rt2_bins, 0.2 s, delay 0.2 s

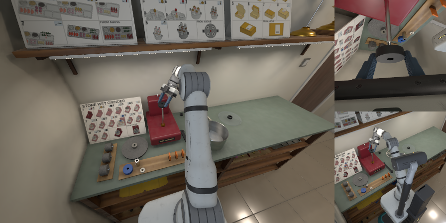R 618 -14 295, -31 57 -76, -88 -47 1, 54. Base. Camera 6 127 731, 75 -21 -63, -27 -96 0

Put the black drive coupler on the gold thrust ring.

0 128 128 121 128 127 128 153 128 128 128
